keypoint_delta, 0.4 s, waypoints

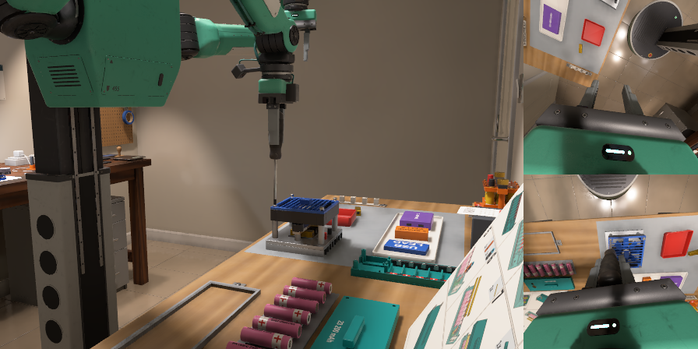R 31 69 950, -1 100 0, 30 0 95, 29. L 95 -133 1276, 0 100 -1, -98 0 17, 45. Base. Camera 309, 0 15 99, 100 1 0

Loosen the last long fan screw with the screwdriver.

R501504499525500531473499471 L502500499499501500499501500 B500500500
